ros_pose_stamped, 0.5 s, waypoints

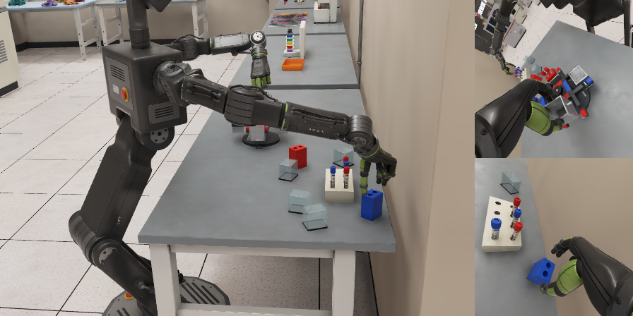R 382 -689 946, 0 0 -100, 98 20 0, 69, tips 15 5 124, 23 89 125, 6 89 125, -10 40 67, -21 39 59. L 541 83 1016, 12 -11 -99, 67 74 0, 40, tips 15 -19 124, 24 -74 125, 6 -74 126, -10 -43 56, -22 -42 51. Base. Camera -639 -1641 1606, 48 79 -38, 84 -54 -5
right_pose: {position: {x: 0.3817, y: -0.6885, z: 0.9464}, orientation: {x: -0.633, y: -0.774, z: -0.003, w: 0.000}}
right_gripper: {position: 0.0685}
right_thumb: {thumb_x: 0.0150, thumb_y: 0.0050, thumb_z: 0.1243}
right_index: {index_x: 0.0234, index_y: 0.0885, index_z: 0.1253}
right_middle: {middle_x: 0.0064, middle_y: 0.0886, middle_z: 0.1251}
right_ring: {ring_x: -0.0099, ring_y: 0.0400, ring_z: 0.0666}
right_little: {little_x: -0.0211, little_y: 0.0393, little_z: 0.0595}
left_pose: {position: {x: 0.5411, y: 0.0832, z: 1.0159}, orientation: {x: 0.360, y: 0.929, z: -0.029, w: 0.074}}
left_gripper: {position: 0.0404}
left_thumb: {thumb_x: 0.0146, thumb_y: -0.0186, thumb_z: 0.1243}
left_index: {index_x: 0.0240, index_y: -0.0737, index_z: 0.1253}
left_middle: {middle_x: 0.0059, middle_y: -0.0742, middle_z: 0.1255}
left_ring: {ring_x: -0.0103, ring_y: -0.0428, ring_z: 0.0558}
left_little: {little_x: -0.0221, little_y: -0.0420, little_z: 0.0510}
base: {forward: 0.0000, left: 0.0000, turn_left: 0.000}

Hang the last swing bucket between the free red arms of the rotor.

right_pose: {position: {x: 0.3815, y: -0.6880, z: 0.9469}, orientation: {x: -0.633, y: -0.774, z: -0.003, w: 0.000}}
right_gripper: {position: 0.0688}
right_thumb: {thumb_x: 0.0150, thumb_y: 0.0048, thumb_z: 0.1243}
right_index: {index_x: 0.0234, index_y: 0.0886, index_z: 0.1253}
right_middle: {middle_x: 0.0064, middle_y: 0.0885, middle_z: 0.1251}
right_ring: {ring_x: -0.0100, ring_y: 0.0403, ring_z: 0.0669}
right_little: {little_x: -0.0216, little_y: 0.0393, little_z: 0.0597}
left_pose: {position: {x: 0.5399, y: 0.0854, z: 1.0026}, orientation: {x: 0.360, y: 0.929, z: -0.032, w: 0.077}}
left_gripper: {position: 0.0257}
left_thumb: {thumb_x: 0.0169, thumb_y: -0.0422, thumb_z: 0.1192}
left_index: {index_x: 0.0228, index_y: -0.0613, index_z: 0.1225}
left_middle: {middle_x: 0.0054, middle_y: -0.0627, middle_z: 0.1223}
left_ring: {ring_x: -0.0106, ring_y: -0.0422, ring_z: 0.0562}
left_little: {little_x: -0.0217, little_y: -0.0420, little_z: 0.0512}
